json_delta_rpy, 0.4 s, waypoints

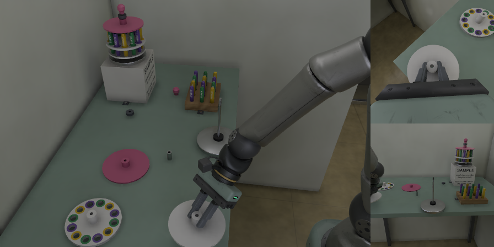R 436 3 78, 44 46 -77, 72 -69 0, 24. Base. Camera 378 486 767, 13 -77 -62, -99 -16 -2

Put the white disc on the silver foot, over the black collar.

{"arm": {"position": {"x": -6.5, "y": -117.2, "z": 88.1}, "rotation": {"roll": -0.1, "pitch": 0.0, "yaw": -18.4}, "grip": 0.14}}
